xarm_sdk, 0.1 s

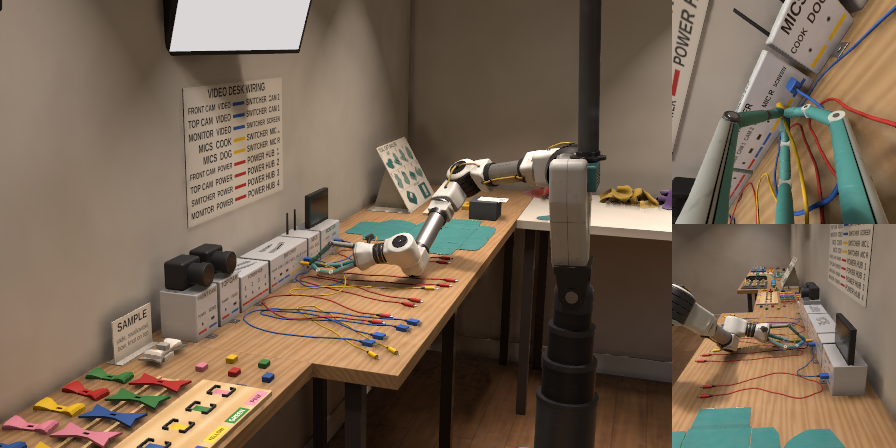R 769 -67 41, 97 0 -24, -24 0 -97, 0, tips 0 -5 200, 5 3 196, -5 5 195. Base. Camera -155 2176 717, 35 -91 -22, -93 -36 0
arm.set_servo_cartesian([769.3, -67.1, 41.4, -104.1, 0.0, -89.8])
arm.set_gripper_position(0)
arm.move_thumb(0.0, -5.5, 199.7)
arm.move_index(4.9, 3.0, 195.9)
arm.move_middle(-4.5, 5.2, 195.4)
base.move(0.0, 0.0, 0.0)

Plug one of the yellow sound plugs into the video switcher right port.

arm.set_servo_cartesian([775.2, -67.3, 42.1, -104.1, -0.1, -89.9])
arm.set_gripper_position(121)
arm.move_thumb(0.0, 19.6, 188.1)
arm.move_index(-17.7, -10.0, 184.2)
arm.move_middle(14.0, -8.6, 185.7)
base.move(0.0, 0.1, 0.0)
